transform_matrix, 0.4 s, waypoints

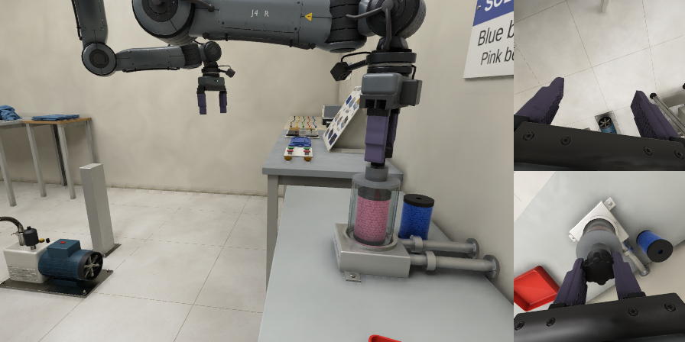R 454 -535 198, 0 0 -100, 90 43 0, 37. L 409 219 220, 1 -5 -100, -90 -43 1, 94. Base. Camera 67 -870 297, 42 87 -27, 90 -43 0
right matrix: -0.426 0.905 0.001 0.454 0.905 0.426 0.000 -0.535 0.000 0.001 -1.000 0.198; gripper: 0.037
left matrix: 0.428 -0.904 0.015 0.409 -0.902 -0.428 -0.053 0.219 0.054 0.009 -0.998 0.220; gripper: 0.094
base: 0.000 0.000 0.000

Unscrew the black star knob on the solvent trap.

right matrix: -0.970 0.245 0.000 0.452 0.245 0.970 0.002 -0.534 0.000 0.002 -1.000 0.198; gripper: 0.020
